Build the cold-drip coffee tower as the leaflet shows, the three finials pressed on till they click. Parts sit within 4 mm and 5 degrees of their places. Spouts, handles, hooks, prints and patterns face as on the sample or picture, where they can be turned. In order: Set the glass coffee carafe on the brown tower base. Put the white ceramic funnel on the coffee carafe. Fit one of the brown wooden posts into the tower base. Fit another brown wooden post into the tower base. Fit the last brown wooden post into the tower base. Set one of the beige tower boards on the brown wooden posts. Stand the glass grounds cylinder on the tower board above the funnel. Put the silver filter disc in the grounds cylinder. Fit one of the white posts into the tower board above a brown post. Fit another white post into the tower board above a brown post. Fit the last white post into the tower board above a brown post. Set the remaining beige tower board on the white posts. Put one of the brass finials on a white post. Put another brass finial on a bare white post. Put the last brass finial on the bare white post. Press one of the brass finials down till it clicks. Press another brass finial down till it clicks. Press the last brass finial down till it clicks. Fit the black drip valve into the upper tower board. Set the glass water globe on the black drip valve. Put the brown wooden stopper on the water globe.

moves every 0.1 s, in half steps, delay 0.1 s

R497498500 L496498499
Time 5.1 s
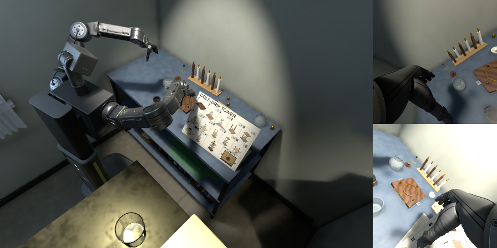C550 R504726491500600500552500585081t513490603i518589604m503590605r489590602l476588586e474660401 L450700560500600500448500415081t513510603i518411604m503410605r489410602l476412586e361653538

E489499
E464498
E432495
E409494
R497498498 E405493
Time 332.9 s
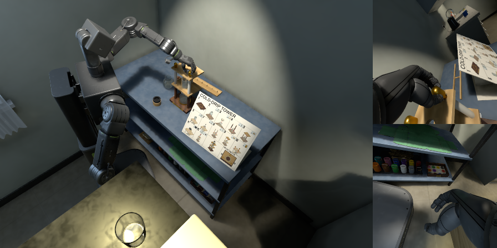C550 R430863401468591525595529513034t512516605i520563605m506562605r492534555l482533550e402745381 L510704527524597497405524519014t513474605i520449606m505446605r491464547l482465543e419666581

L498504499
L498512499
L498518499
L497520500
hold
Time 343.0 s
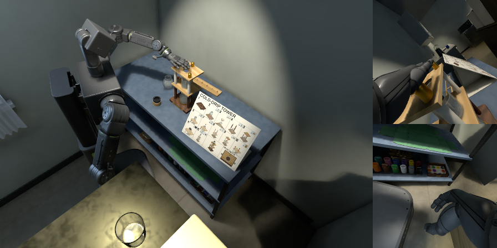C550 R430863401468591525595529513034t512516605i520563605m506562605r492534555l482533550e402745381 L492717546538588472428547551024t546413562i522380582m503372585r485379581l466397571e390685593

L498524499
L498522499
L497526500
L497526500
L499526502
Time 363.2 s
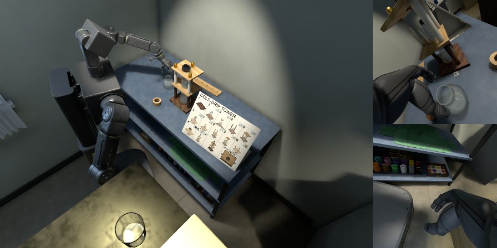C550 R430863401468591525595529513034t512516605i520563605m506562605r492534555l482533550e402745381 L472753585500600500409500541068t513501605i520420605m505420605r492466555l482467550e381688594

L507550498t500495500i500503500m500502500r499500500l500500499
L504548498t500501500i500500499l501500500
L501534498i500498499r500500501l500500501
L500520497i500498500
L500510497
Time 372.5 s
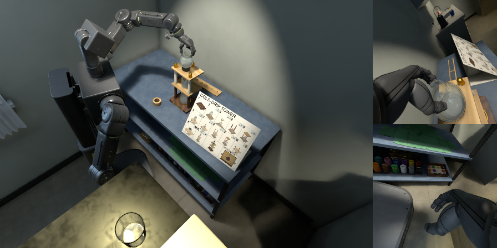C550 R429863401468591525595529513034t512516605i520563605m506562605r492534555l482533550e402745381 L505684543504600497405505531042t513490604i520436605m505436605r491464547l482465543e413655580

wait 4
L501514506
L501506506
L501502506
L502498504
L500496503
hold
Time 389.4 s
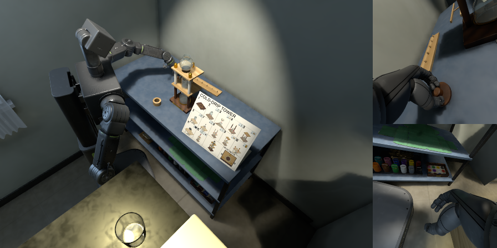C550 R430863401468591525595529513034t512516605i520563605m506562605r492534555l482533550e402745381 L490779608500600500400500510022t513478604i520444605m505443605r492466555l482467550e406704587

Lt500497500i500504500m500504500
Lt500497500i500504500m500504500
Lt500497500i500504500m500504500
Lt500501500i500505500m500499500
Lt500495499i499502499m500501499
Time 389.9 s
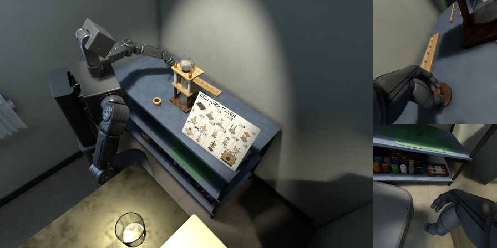C550 R430863401468591525595529513034t512516605i520563605m506562605r492534555l482533550e402745381 L490779608500600500400500510014t513475605i520450606m505449605r492466555l482467550e406704587

Lt501489497i499503498m500504498r500500498l500500498
Ll501500498
Lt501492498r500500497
L498488499t501491498i499504499l501499498
L498472499r500500498e494476508
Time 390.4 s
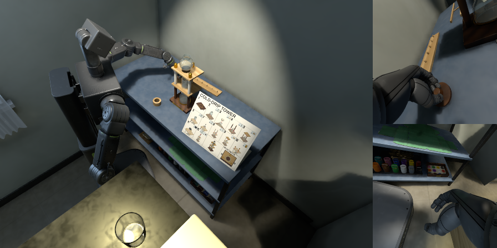C550 R430863401468591525595529513034t512516605i520563605m506562605r492534555l482533550e402745381 L490779608500600500400500510012t513473604i520450605m505448605r492466553l483467548e406704587

L498444499t500491497r500500498l500500498
L498416499r500500498l500500498
L500390497500498500500
L499374494i499505498m499505498r500500498l500500498
L500366490t501490497i499506498m499506498r500499498e475430516
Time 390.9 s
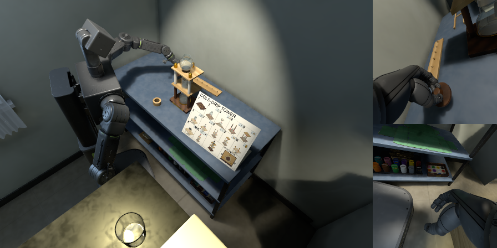C550 R430863401468591525595529513034t512516605i520563605m506562605r492534555l482533550e402745381 L490762608500600500400500509012t513473604i520449605m505448605r492466550l482467545e401693590

L501364488t501488496m500507497l500499498e476430512
L502362484500498500500t501487496i499506498r500499499e480432507
L502362481i499507498m500507497r500499499
L504362475l500499499
L503364472i499506498
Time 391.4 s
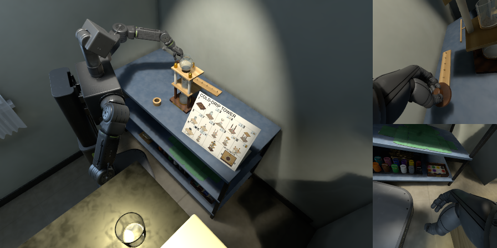C550 R430863401468591525595529513034t512516605i520563605m506562605r492534555l482533550e402745381 L491737606500600500400500508011t513473604i520450605m505449605r492465548l482466543e397682592

L505366466
L505368459r500499499e500446493
L507370453500498500500e507442490
L509372444e510442487
L511378436t501488496e514446485
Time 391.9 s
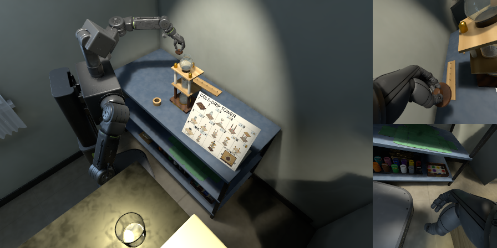C550 R430863401468591525595529513034t512516605i520563605m506562605r492534555l482533550e402745381 L493707597500600500400500507011t513473604i520450605m505449605r492464547l482465542e396669591

L514384428t501487496e519448482
L515392416t501488496i499505498e526448479
L516400408499498502500t501489497i499504499m500506498e528448476
L519410397t500491497m500505498e530450473
L520420390t501489497e535450469
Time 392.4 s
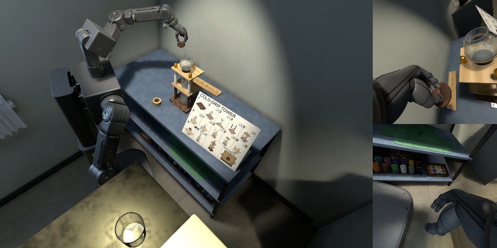C550 R430863401468591525595530513034t512516605i520563605m506562605r492534555l482533550e402745381 L496687582500600500400500506011t513473604i520450605m505449605r492464547l482465542e400660588

L523434382t501488496i499506498m500507497e536452465
L523446375t501487496i499507498e539452461
L524462374
L523478375500498500500i499506498
L519494394
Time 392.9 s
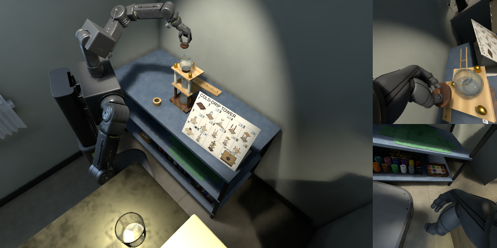C550 R430863401468591525595529513034t512516605i520563605m506562605r492534555l482533550e402745381 L502674555499600500400499506011t513473604i520450605m506449605r492464547l482465542e409649579

L513510422
L506514452
L502514474t501489496i499505498
L500508487t500491498i499504499m499505498
hold
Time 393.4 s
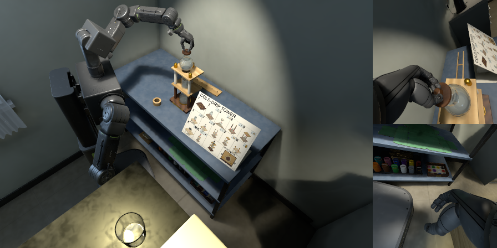C550 R430863401468591525595530513034t512516605i520563605m506562605r492534555l482533550e402745381 L504677544499600500400499505011t513473604i520450605m505449605r492464547l482465542e413647576

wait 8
L496498499
hold
hold
hold
L498506499498500499500
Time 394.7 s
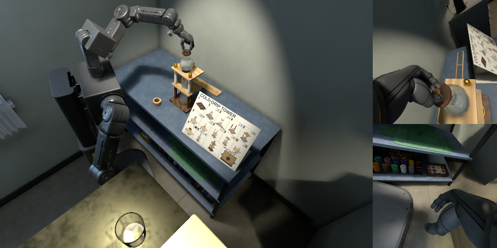C550 R430863401468591525595529513034t512516605i520563605m506562605r492534555l482533550e402745381 L504677544499600500400499505011t513473605i520450605m505449605r492464547l482465542e413647576

L499516494497500498500
L499522494e498504503
L498524496
L497516498
hold
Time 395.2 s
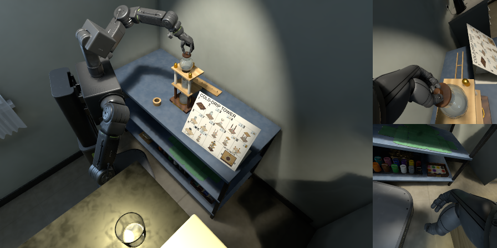C550 R430863401468591525595529513034t512516605i520563605m506562605r492534555l482533550e402745381 L504681543500600499400500505011t513473605i520450605m505449605r492464547l482465542e413648576

hold
hold
Lt500493498i500503499m500504499
Lt500498499i500501499m500501499
Lt500501500i500499500m500499500
Lt500501500i500498500m500499500
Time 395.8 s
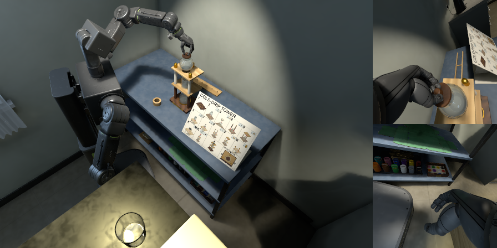C550 R430863401468591525595530513034t512516605i520563605m506562605r492534555l482533550e402745381 L504681543500600498400500505012t513474605i520450605m505448605r492464547l482465542e413649577

Lt500502500i500498500m500498500
Lt500502500i500497500m500497500
Lt500505500i500493500m500494500r500501501l500500501
Lt500507500i500491500m500492500l500501503
Lr500502505l501503504
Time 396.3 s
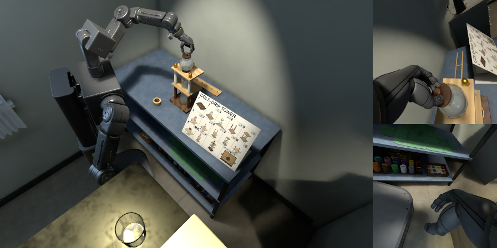C550 R430863401468591525595529513034t512516605i520563605m506562605r492534555l482533550e402745381 L504681543500600498400500505019t512477605i520446605m505445605r492464547l482465542e413649577

Lr500501504l500501504
Ll500500502
Lr499499503l500500501
L497496500m501500500l500500501
L497482500r500500503
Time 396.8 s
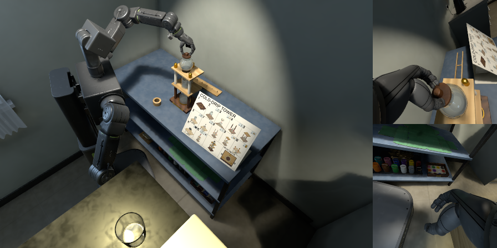C550 R430863401468591525595529513034t512516605i520563605m506562605r492534555l482533550e402745381 L504681543500600498400500505032t512483605i520439605m505438605r492465552l482467547e413649577

L497466500l500500501
L491452506l501500501
L479448514l501500501
L454460535r500501501l501500502
L428474556e432502534
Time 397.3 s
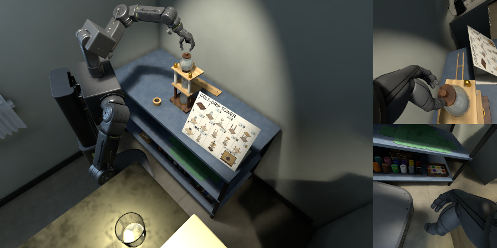C550 R430863401468591525595530513034t512516605i520563605m506562605r492534555l482533550e402745381 L501673545500600498400500505032t512483605i520439605m506438605r492466555l482467549e411647577

L409492572
L399504579
L397516581
L399522579
L400532578
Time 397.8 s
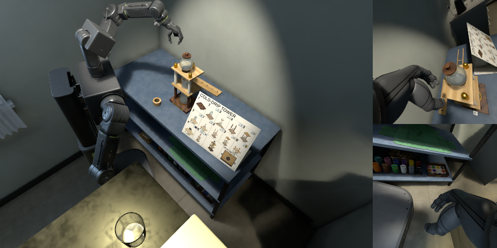C550 R430863401468591525595529513034t512516605i520563605m506562605r492534555l482533550e402745381 L484674559501600498400501505032t512483605i520439605m506438605r492467556l482467550e395651585

L401540576
L411552569e406558522
L424562558
L449560539
L469550522
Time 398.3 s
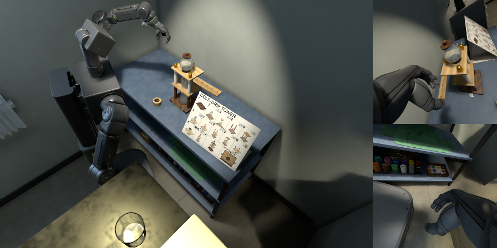C550 R429863401468591525595529513034t512516605i520563605m506562605r492534555l482533550e402745381 L465685575501600498400501505032t512483605i520439605m506438605r492467556l482467550e372665592

L487534508
L496520502
hold
hold
L498500499
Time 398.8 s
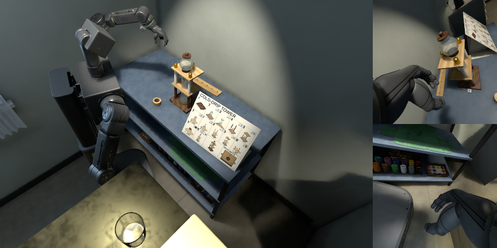C550 R430863401468591525595529513034t512516605i520563605m506562605r492534555l482533550e402745381 L463689576501600498400501505032t512483605i520439605m506438605r492467556l482467550e370668592

hold
hold
hold
hold
L500500497
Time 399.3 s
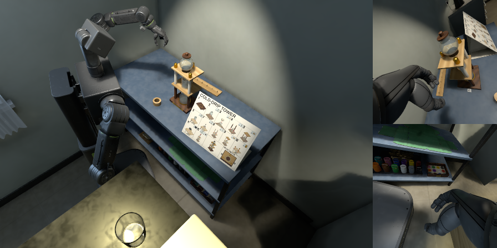C550 R430863401468591525595529513034t512516605i520563605m506562605r492534555l482533550e402745381 L463689576500600498400500505032t512483605i520439605m506438605r492467556l482467550e370668592

hold
hold
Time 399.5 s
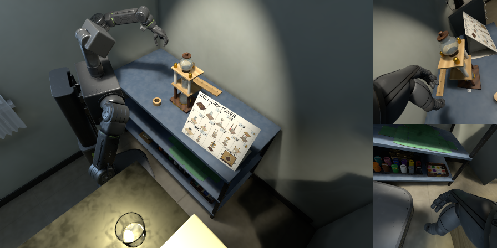C550 R430863401468591525595529513034t512516605i520563605m506562605r492534555l482533550e402745381 L463690576500600498400500505032t512483605i520439605m506438605r492467556l482467550e370668592

L501498498
done
